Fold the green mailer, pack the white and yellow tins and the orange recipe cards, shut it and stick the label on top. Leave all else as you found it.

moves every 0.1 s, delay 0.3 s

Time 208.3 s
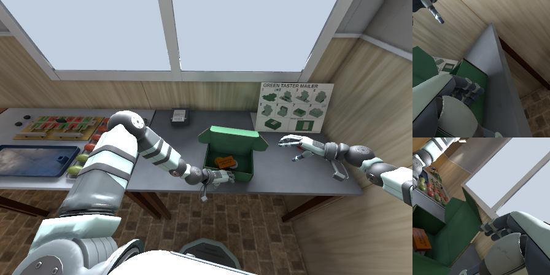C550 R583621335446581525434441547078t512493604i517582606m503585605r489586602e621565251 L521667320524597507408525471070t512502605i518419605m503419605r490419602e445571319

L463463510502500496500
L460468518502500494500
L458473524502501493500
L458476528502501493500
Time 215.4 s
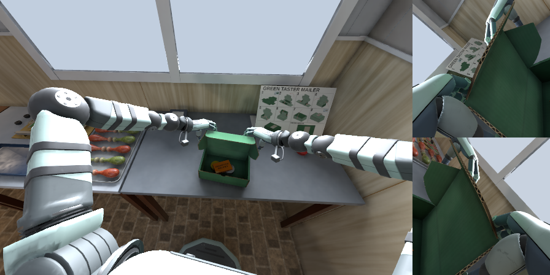C550 R550627351472593522443465574073t511496604i517581606m503581605r489582602e603550271 L503628361534594509418534454072t511504604i518419605m503419605r490419602e424550309

R495499499 L504499497t504495501
R496499499t504505501 L503500498
Lt504495501
Rt504505501
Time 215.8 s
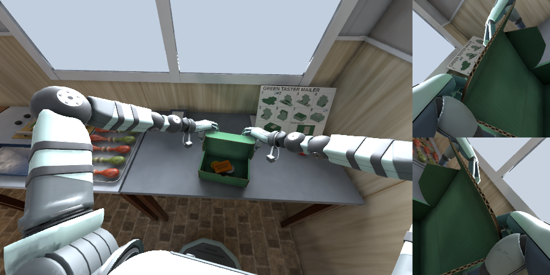C550 R547627352472593523445465576073t511496604i517581606m503581605r489582602e602550272 L505628360534593510420535451072t511504604i518419605m503419605r490419602e425549309

hold
Lt503496501
Lt503496501
hold
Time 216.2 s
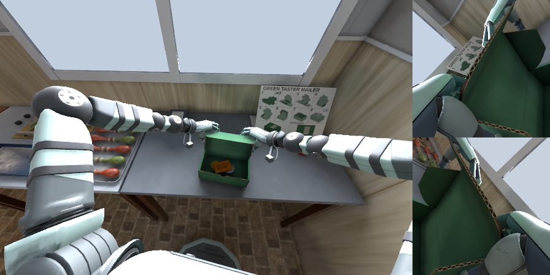C550 R546627351472593523445465576071t512498605i517581606m503581605r489582602e602550272 L506628360534593510420535451070t513502604i518419605m503419605r490419602e426549309

hold
hold
R498501494502499502500 L499501494501501498500
R497504488504497504500 L497504489503503495500
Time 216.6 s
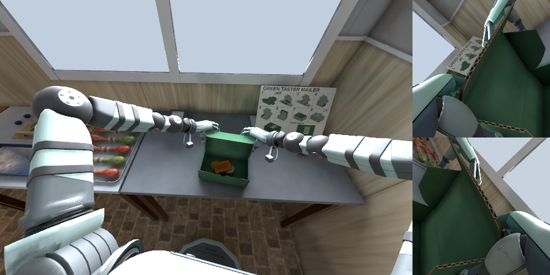C550 R546627351472593523445465576070t513498605i517581606m503581605r489582602e602550272 L506628360534593510420535451070t513502605i518419605m503419605r490419602e426549309

R497508482507495506500t503503500 L495508483505505492500
R496511480510494507500 L494510481506506490500e480525500
R497513480511492507500 L494513480507508489500t502498500
R497514482510491507500 L495515482507509489500
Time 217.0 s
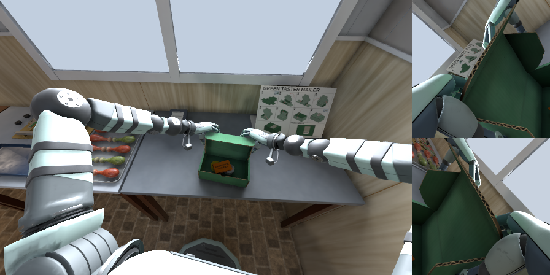C550 R546628349469592525445461574070t513499605i517581606m503581605r489582602e604552271 L506629358538592511420538454069t513501605i518419605m503419605r490419602e424551309

R498516483509490508500t502501500 L495517484506510489500t501499500
R498517484509490507500 L495517486505510490500
R498518486508489506500t501500500 L496517487505511491500t501500500
R498517488507488505500 L497516489505512492500
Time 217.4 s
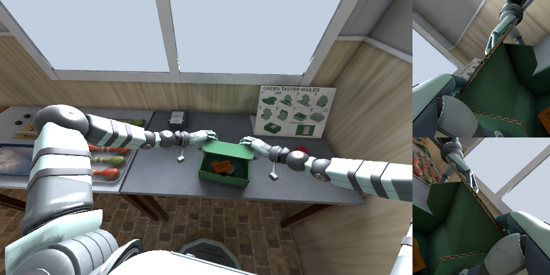C550 R544633342457583534442445560069t513500604i517581606m503581605r489582602e610562269 L504634350553584514422554468068t513500605i518419605m503419605r490419602e416562310

R499511492504492503500t501500501i501498500 L498511493
Lt501500500
Rt501500501 L500499498500501500500
Ri500498500
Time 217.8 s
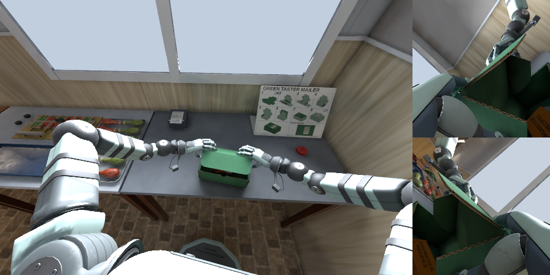C550 R543640336443575535439433542070t513499604i517582605m503581605r489582602e611574270 L502642345566575510427566485069t513501605i518419605m503419605r490419602e416575311

Ri500498500 Lt500500501
Rt500501500r500498500
Rt500506501i500496501m500498500r500495500 L500499498500498501500t500502500i500498500m500498500r500498500
Rt499507501r500494500 L499497496498494506500t500505499i500495500m500494500r500495500
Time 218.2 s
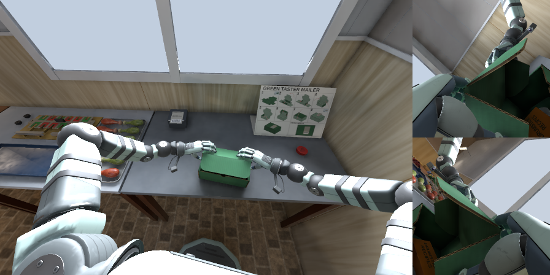C550 R543641336442574535438433540072t513497605i518581605m503581605r489582602e611576270 L502643344567574509427567488070t513502604i518419605m503419605r490419602e416576311

Ri500495501m500498500 L498496495496490512500t501508498i500494499m500493500r500494500
L498495494496490514500t501507498i500495499r500495500
L497495494496490515500t500503499r500497500
Rt500504500 L498495494495491515500
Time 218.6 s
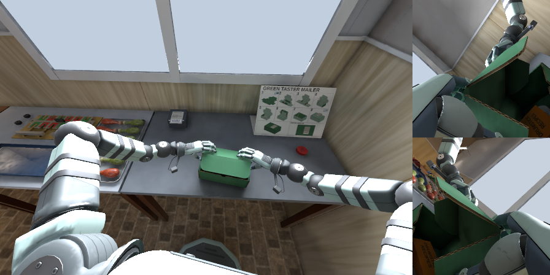C550 R543641335442574534438433541069t513499605i518580605m503580605r489578602e611576270 L502642344563577510425564484076t512505604i518417605m503417606r490417602e415573310

L499494494495491515500t500499501
Rm500499500r500499500 L500493495495491514500t500499501
L501493495494491513500
Rt500502500r500498500 L502493495493491513500
